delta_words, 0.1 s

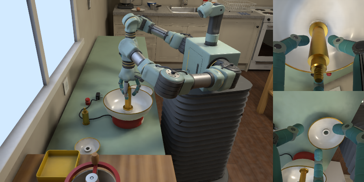R -23 531 1292, 1 100 0, 96 -1 -27, 59, tips 0 -38 146, 32 19 146, -33 19 146. L -25 571 962, 0 100 0, -22 0 -98, 39, tips 0 28 147, 24 -14 146, -24 -13 147. Base. Camera 733, 1 50 87, 100 -3 0

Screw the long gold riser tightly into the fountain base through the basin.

R right 0 close 1t500500500i500500500m500500500 L right 0 tipaway 0 close 1t500501500i500500500m500500500 B500500500
